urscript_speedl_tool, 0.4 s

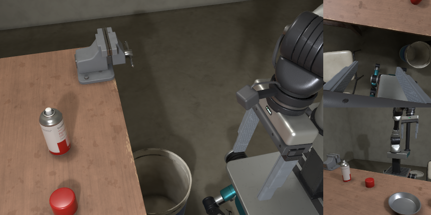R 170 545 393, -14 99 -4, -25 1 97, 100. Camera 827, 0 70 71, 100 0 0

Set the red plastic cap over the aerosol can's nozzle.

speedl(in_tool([0.143, 0.109, 0.148, 0.03, 0.46, -0.05]), a=5)
rq_move(56)
